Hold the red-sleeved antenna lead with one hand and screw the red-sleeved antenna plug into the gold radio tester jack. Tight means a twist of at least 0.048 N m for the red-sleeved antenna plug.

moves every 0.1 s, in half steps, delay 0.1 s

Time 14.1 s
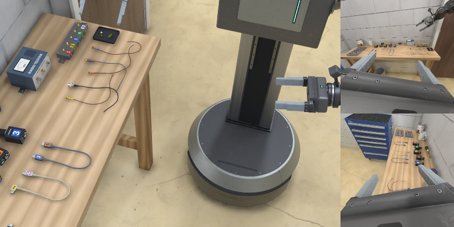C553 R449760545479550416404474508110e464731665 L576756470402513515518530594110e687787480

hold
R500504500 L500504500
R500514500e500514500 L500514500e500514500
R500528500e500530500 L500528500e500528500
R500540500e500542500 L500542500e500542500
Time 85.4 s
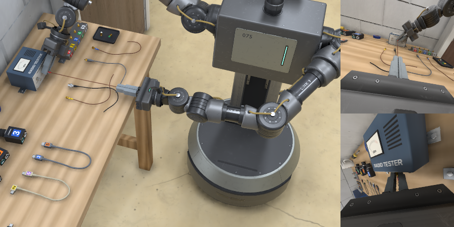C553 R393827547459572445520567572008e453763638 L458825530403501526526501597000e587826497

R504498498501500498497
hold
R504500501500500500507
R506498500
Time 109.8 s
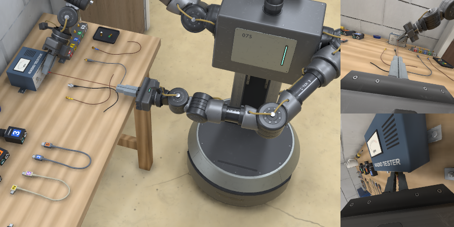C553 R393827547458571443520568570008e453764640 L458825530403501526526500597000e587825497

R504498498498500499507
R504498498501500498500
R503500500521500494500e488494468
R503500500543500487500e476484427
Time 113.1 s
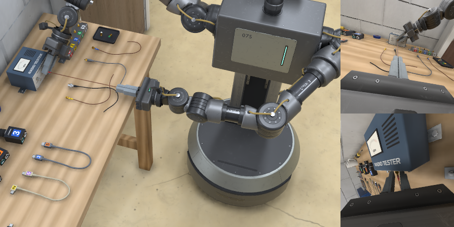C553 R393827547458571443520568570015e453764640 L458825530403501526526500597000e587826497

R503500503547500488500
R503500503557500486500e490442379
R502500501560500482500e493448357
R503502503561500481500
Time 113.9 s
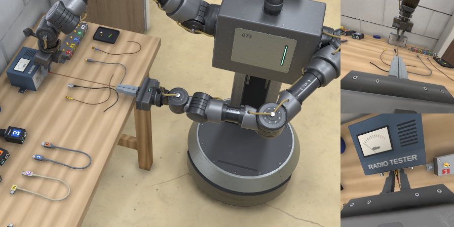C553 R394827549477597507528499596015e454746587 L458825530403501526526500597000e587826497

R503502497535500490500
R503500500513500498500
R502500501500500500497
R500500500
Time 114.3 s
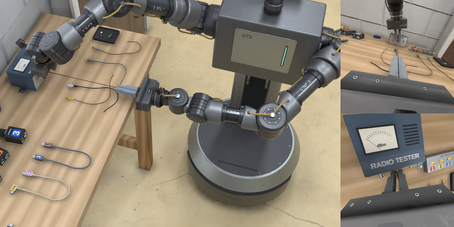C553 R394827549485593534526471592009e459752560 L458825530403501526526500597000e587826497

R501500498500500500497
R501500498500498500497
R501500498499500502497
R501500498499500502497
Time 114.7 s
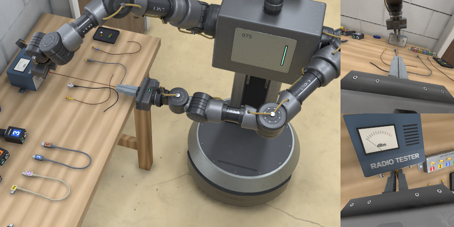C553 R394827549485593535526470592008e459753559 L458825530403501526526500597000e587826497

R501500498498500499497
R501500498498500499497
R501500498499500502497
R501500498499500502497
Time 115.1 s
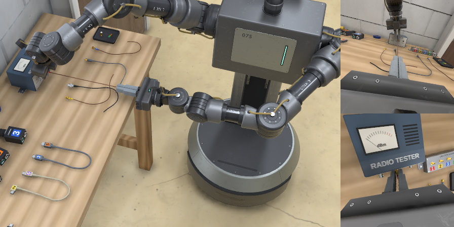C553 R394827549485593535527470592008e459753559 L458825530403501526526500597000e587826497

R501500498498500499497
R501500498498500499497
hold
R500500500493500502500
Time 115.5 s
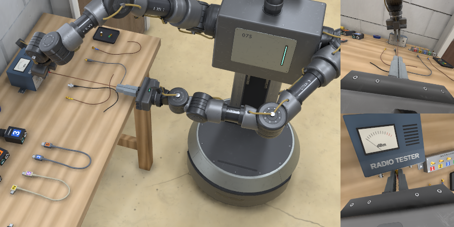C553 R394827549485593535527470592008e459753559 L458825530403501526526500597000e587826497

R500500500476500506500
R500500500461498512500
R498500499453498512500
R500498497453500512500
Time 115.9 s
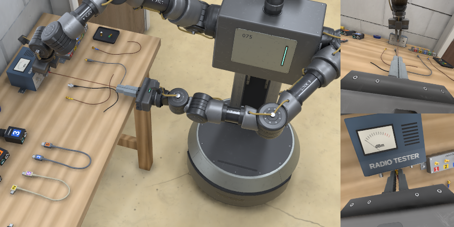C553 R394827548480596521527485595008e456748574 L458825530403501526526500597000e587826497

R500498497453502512500
R501498498458500512500
R501500498476500506500
R501500498
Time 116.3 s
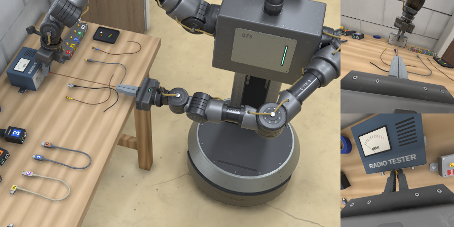C553 R393827548471595488527520594009e451750605 L458825530403501526526500597000e587826497

hold
R501500498500500500500
hold
hold
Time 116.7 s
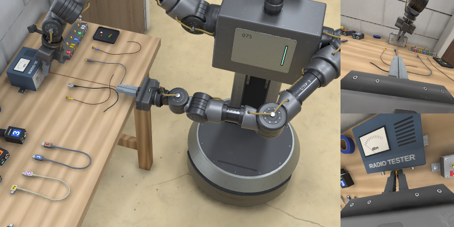C553 R393827548470594486527523594008e450751608 L458825530403501526526500597000e587826497

hold
R501500498500500500510 L503500497500500500520
R501500498500500500507
hold
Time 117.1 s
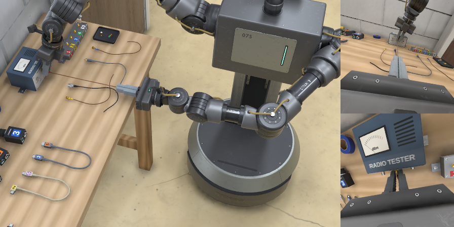C553 R393827548470594486527523594008e450751608 L458825530403501526526500597000e587826497

hold
R502498501500500500505 L502498501
R506488502497502503500 L514496499
R510472503492502506500 L533490492
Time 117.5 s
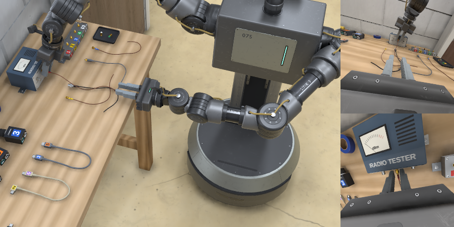C553 R394827548470594486527523594015e450751608 L458825530403501526526500597020e587826496

R520452504487504512500 L557484480
R530438505486504517500 L573480476
R538434508483506520500 L581478472
R543438511482506518500 L583478471
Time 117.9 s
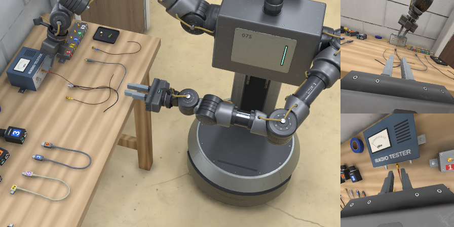C553 R397819548462590479527532591020e454749616 L468822526403501526526500597020e596825488

R541448511483504517500 L575482474
R536456510487504515500 L565484479
R528466508490504512500 L548488483
R519476506492502509500 L534490487
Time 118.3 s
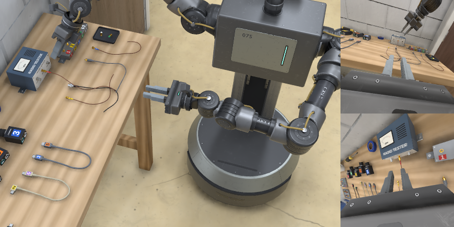C553 R405807551450582470525546585020e459747629 L484818521403501526526500597020e610824479

R510486503 L521494494
hold
hold
hold
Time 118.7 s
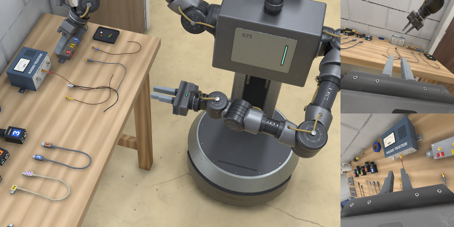C553 R408804551447578468524550583020e461746632 L489817519403501526526501597020e614823477

hold
hold
hold
hold
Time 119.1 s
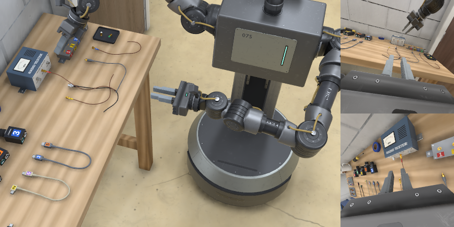C553 R408804551447578468524550583020e461746632 L489817519403501526526500597020e614823477

hold
hold
hold
hold
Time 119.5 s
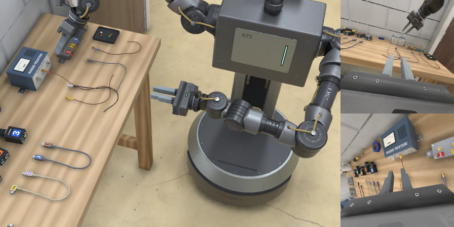C553 R408804551447579468524550583020e461746632 L489817519403501526526500597020e614823477

done
